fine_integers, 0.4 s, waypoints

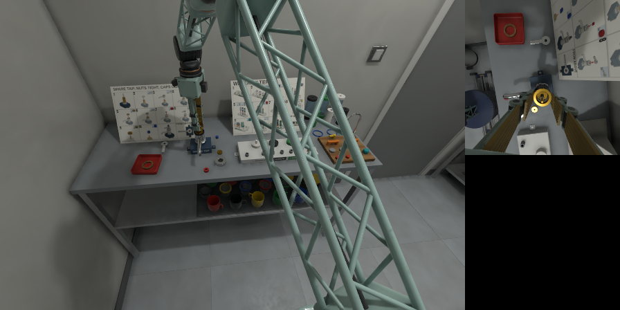R 898 283 166, 0 0 -100, 97 -26 0, 48. Camera 62 201 737, 72 -8 -69, -10 -99 0
89804,28291,16635,24946,19077,43,4763

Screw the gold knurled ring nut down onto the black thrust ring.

89741,28296,15172,24947,19078,38,3839
